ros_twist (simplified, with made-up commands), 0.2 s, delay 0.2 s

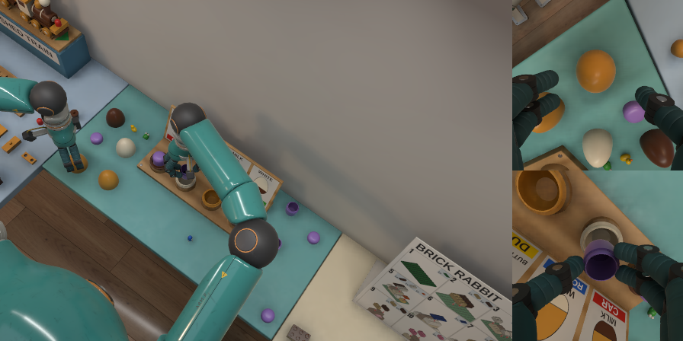R 525 40 93, 0 0 -100, -72 69 0, 26, tips 0 -20 145, 12 22 146, -12 23 146. L 388 301 75, 0 0 -100, 56 83 0, 68, tips 0 43 146, 12 -42 147, -12 -42 147. Base. Camera 102 -298 1216, 42 16 -89, 58 -80 13

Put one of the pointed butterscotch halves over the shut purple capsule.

right_twist: {linear: {x: -0.002, y: -0.001, z: -0.069}, angular: {x: 0.00, y: 0.00, z: 0.00}}
right_gripper: {position: 0.011}
right_thumb: {thumb_x: 0.000, thumb_y: 0.000, thumb_z: 0.000}
right_index: {index_x: 0.000, index_y: 0.000, index_z: 0.000}
right_middle: {middle_x: 0.000, middle_y: 0.000, middle_z: 0.000}
left_twist: {linear: {x: 0.000, y: 0.001, z: -0.107}, angular: {x: 0.00, y: 0.00, z: 0.00}}
left_gripper: {position: 0.053}
left_thumb: {thumb_x: 0.000, thumb_y: -0.019, thumb_z: 0.000}
left_index: {index_x: 0.000, index_y: 0.018, index_z: 0.000}
left_middle: {middle_x: 0.000, middle_y: 0.018, middle_z: 0.000}
cmd_vel: {linear: {x: 0.000, y: 0.000}, angular: {z: 0.00}}
